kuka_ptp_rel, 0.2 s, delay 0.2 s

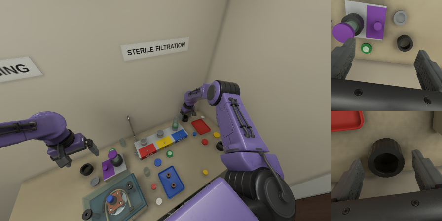R joints 112 30 -2 63 3 -48 -8, 579 -487 42, 10 0 -100, 3 100 1, 76. L joints 151 14 23 109 -13 -61 46, 471 161 233, 0 0 -100, 7 100 0, 94. Torso joints 824. Base. Camera 121 -41 695, 63 -36 -69, -50 -87 0

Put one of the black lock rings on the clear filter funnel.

R: PTP_REL {A1 -0.21, A2 0.01, A3 0.10, A4 -0.30, A5 0.08, A6 -0.17, A7 0.00}
L: PTP_REL {A1 -0.13, A2 -0.07, A3 0.04, A4 -0.16, A5 0.05, A6 -0.07, A7 0.01}
